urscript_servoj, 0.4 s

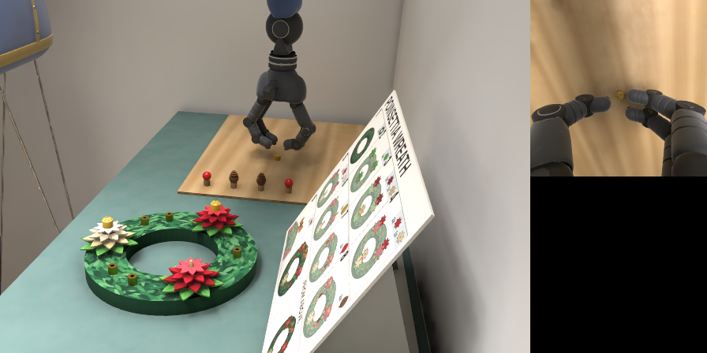R joints 96 17 -114 99 -67 2 12, 729 17 38, 0 0 -100, -93 36 0, 22, tips 0 -23 158, 15 21 160, -15 22 160. Torso joints 757. Base. Camera 798 -1172 476, -7 92 -40, 99 10 3
servoj([1.6684, 0.2917, -1.9838, 1.7217, -1.1742, 0.0311, 0.2176])
rq_move(218)
set_thumb([0.000, -0.023, 0.158])
set_index([0.015, 0.021, 0.160])
set_middle([-0.015, 0.022, 0.160])
set_torso([0.757])
set_base([0.000, 0.000, 0.0000])

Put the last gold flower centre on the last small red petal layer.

servoj([1.6655, 0.2931, -1.9849, 1.7217, -1.1714, 0.0267, 0.2165])
rq_move(217)
set_middle([-0.015, 0.021, 0.160])
set_base([0.000, 0.000, -0.0005])
